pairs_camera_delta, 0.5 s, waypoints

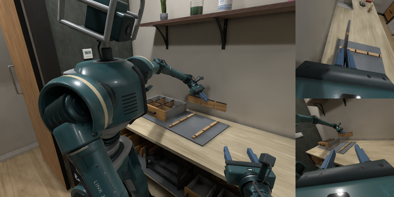R 296 175 546, 21 -35 91, 98 2 -21, 60. L 415 8 1182, 55 74 -39, -76 25 -59, 7. Base. Camera 1411, -5 -94 -34

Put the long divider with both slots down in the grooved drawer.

R: position x=+0 y=+0 z=+0 | L: position x=+0 y=+0 z=+0 rotation rx=+0.0 ry=+0.0 rz=-0.1 grip=-7 | base forward=-16 left=+8 turn_left=+0.0
